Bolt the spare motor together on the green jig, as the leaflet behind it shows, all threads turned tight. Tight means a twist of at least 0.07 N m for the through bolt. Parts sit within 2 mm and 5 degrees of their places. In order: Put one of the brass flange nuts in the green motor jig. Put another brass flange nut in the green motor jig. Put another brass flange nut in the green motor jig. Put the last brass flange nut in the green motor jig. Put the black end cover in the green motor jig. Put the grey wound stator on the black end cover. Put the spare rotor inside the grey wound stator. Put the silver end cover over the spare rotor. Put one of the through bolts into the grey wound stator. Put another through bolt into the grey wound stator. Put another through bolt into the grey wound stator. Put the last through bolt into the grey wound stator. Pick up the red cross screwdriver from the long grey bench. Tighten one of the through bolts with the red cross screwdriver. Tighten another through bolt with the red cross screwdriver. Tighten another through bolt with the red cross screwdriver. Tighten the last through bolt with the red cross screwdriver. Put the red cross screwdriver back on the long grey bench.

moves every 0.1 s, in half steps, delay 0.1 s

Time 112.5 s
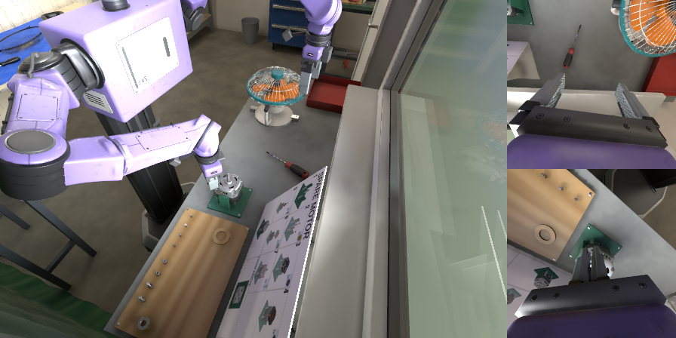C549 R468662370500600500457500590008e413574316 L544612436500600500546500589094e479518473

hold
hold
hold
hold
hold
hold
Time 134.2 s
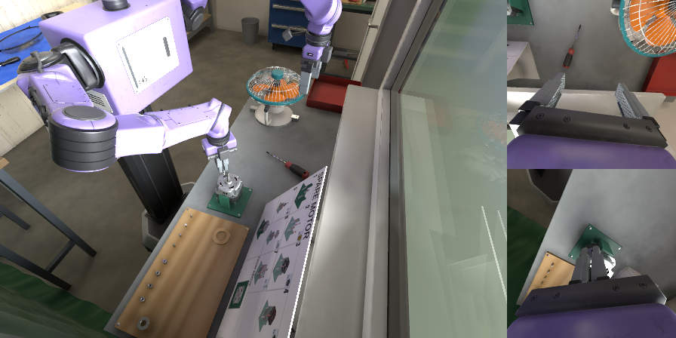C549 R474662388500600500590500543008e430571326 L544612436500600500546500589094e479518473

hold
hold
hold
R500504500
R500508500
R500510500
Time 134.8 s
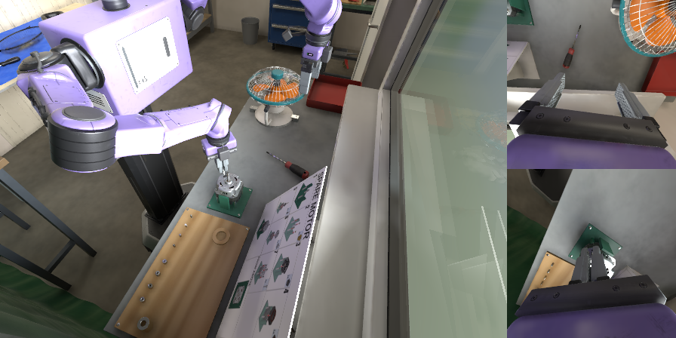C549 R474662388500600500590500543008e430571326 L544612436500600500546500589094e479518473

R501510502
R501508502
R500506500
hold
hold
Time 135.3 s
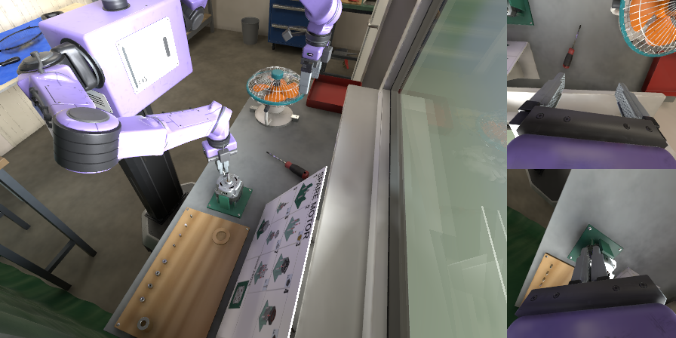C549 R474664388500600500590500544008e431572327 L544612436500600500546500589094e479518473

R500500500
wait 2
R500510500
R500520500
R500528500
R500526500
R500520500e503516501
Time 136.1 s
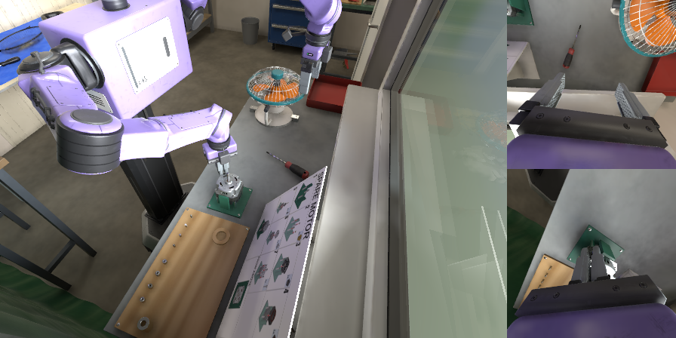C549 R474666388500600500590500544008e432573327 L544612436500600500546500589094e479518473

R500514500e499514498
R500508500
hold
hold
hold
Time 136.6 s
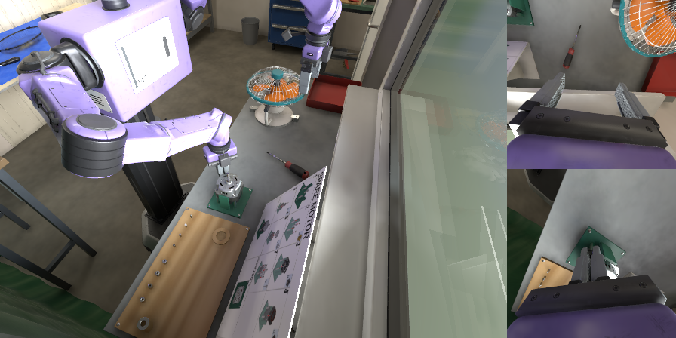C549 R474670388500600500590500543008e432575327 L544612436500600500546500589094e479518473

R502502499500500500510
R500502500500500500508
R500502500
hold
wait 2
R500500500
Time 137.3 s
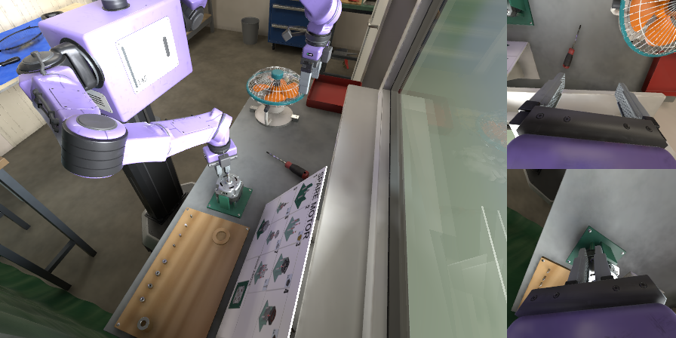C549 R474670388500600500590500543016e432575327 L544612436500600500546500589094e479518473

R499484503
R500460504 L499504498500500500460
R497426499500496500500e481458488 L496520489500504500460
R496400489500492500500e468446482 L489544476500508500460
R494386468501482502500e449446472 L481574460500514500487
R492380452501472502500e434444467 L475596445500518500500
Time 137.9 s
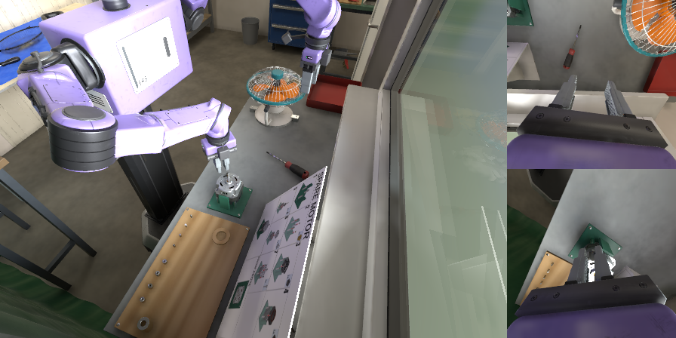C549 R474659388501600500589500545016e429569325 L543615434500600500548500588050e480520471

R492380439501466502500e425450466 L474612437500522500500
R490380435500464500538e423456471 L473616435500522500500
R489380436500464500500e422462474 L474618437499522498500
R489380436498464501500e426468479 L474620442499520498500
R489382438499462503500e432472483 L479622450497516499500
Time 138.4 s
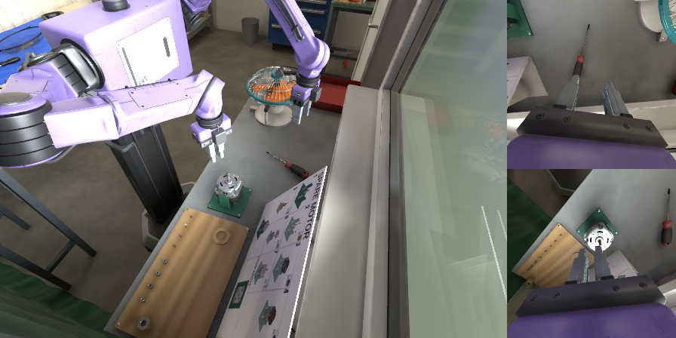C549 R472633376501600500576499564016e413559318 L538638422500600501560500580046e486530460

R490392440499464503500 L481628462498514501500
R493436453501472502500 L488630473
R497482469501482502500 L494626483499506498500
R498508484 L497604493
R499510492 L501576497
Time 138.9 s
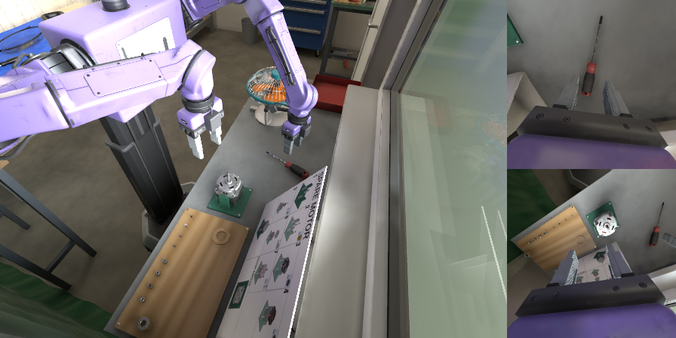C549 R470615364500600501559499580054e402555315 L534666413499600500568500574046e493548450

L502542499
hold
L500504500
hold
hold
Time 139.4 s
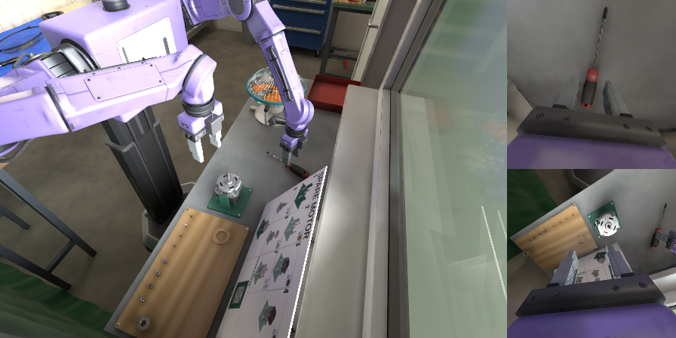C549 R470616363500600500558500581054e402556315 L534676413500600500568500573046e495555448

hold
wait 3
L501516502
L503534501
L503550501
L502552499
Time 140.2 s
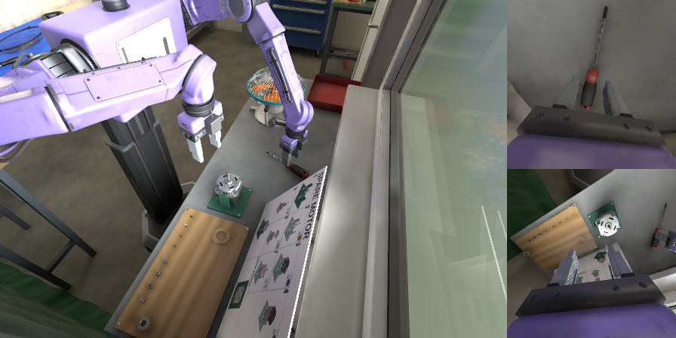C549 R470616363500600500558500581054e402556315 L534678413500600500568500573046e496557448

L500544500500498500500
L500532500
hold
hold
hold
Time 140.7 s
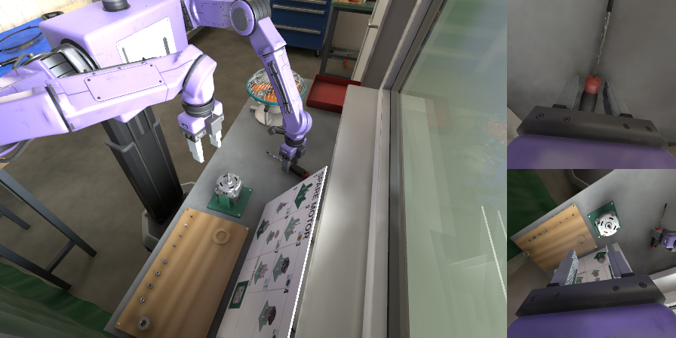C549 R470616363500600500558500581054e402556315 L535687413500600500567500574046e497565446

L498500501500500500460
L498500501500500500460
L500500500500500500468
hold
hold
hold
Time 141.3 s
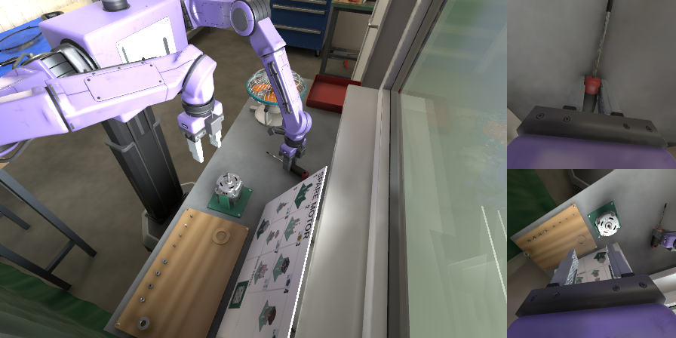C549 R470616363500600500558500581054e402556315 L535687413500600500567500574028e497565446

R500500500500492500500 L500478500
R500500500500482500500 L500454500497502499500
R500500500500470500500 L496424495491504493500
R498498501499462498500 L490408491484506485500
R499498503499456498500e503516497 L484410485476508477500
R499498503500454500500 L478420483472510472500
